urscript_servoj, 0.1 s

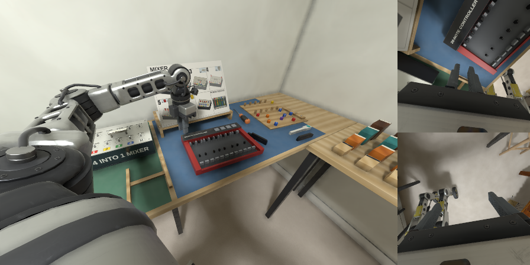R joints 33 100 -11 119 -71 105 -153, 294 -407 248, 0 0 -100, 0 -100 0, 110. L joints 69 74 -60 103 -94 100 20, 407 391 138, -1 0 -100, -13 -99 0, 20. Torso joints 391. Base. Head 40 37. Camera 107 56 458, 61 51 -61, 64 -77 0
servoj([0.5793, 1.7539, -0.1993, 2.0722, -1.2420, 1.8283, -2.6683]) # right
rq_move(0) # right
servoj([1.1982, 1.2889, -1.0536, 1.7958, -1.6342, 1.7520, 0.3479]) # left
rq_move(209) # left
set_torso([0.391])
set_base([0.000, 0.000, 0.0000])
set_head([0.6989, 0.6498])

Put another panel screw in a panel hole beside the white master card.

servoj([0.5793, 1.7536, -0.1974, 2.0717, -1.2407, 1.8300, -2.6680]) # right
servoj([1.2134, 1.2619, -1.0640, 1.7805, -1.6397, 1.7584, 0.3927]) # left
set_base([0.000, 0.000, 0.0001])
